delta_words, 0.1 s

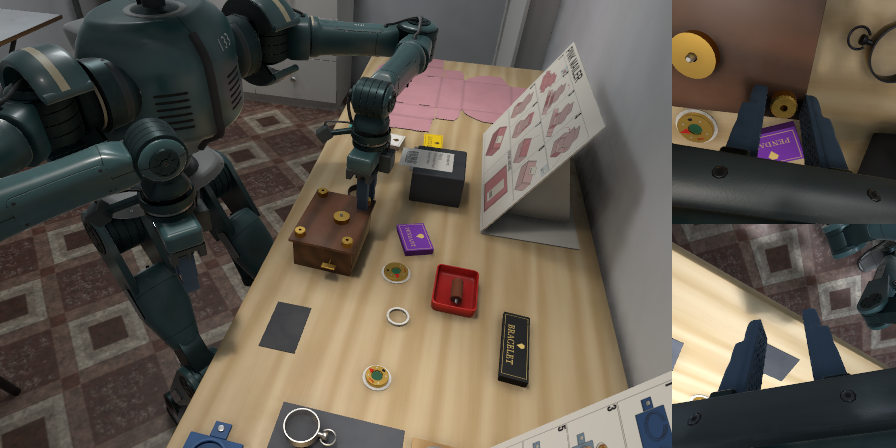R -208 513 506, 0 100 0, -52 0 86, 31. L 68 565 769, 0 100 0, 39 0 92, 28. Base. Camera 646, 1 63 77, 100 -2 0

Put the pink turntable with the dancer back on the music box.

R right 0 L up 14 away 1 tipaway 0 open 38 B500500500
